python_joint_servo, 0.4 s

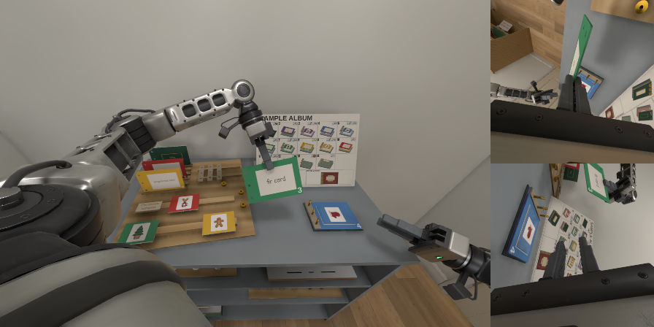R joints 74 31 -118 52 26 71 118, 539 -85 118, 5 100 -1, -39 3 92, 22. L joints 71 59 -62 91 115 -90 -15, 442 227 217, -13 -58 -80, 71 51 -48, 1. Torso joints 467. Base. Camera 109 54 504, 63 49 -60, 62 -79 0
right.servo_j([1.295, 0.534, -2.057, 0.909, 0.455, 1.231, 2.068])
right.gripper.move(0.022)
left.servo_j([1.245, 1.028, -1.074, 1.597, 2.015, -1.576, -0.265])
left.gripper.move(0.001)
torso.move(0.467)
base.move(0.000, 0.000, 0.000)

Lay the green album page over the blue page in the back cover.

right.servo_j([1.252, 0.574, -1.922, 1.101, 0.426, 1.383, 1.709])
left.servo_j([1.230, 0.884, -1.088, 1.664, 2.094, -1.441, -0.124])
left.gripper.move(0.000)
torso.move(0.468)
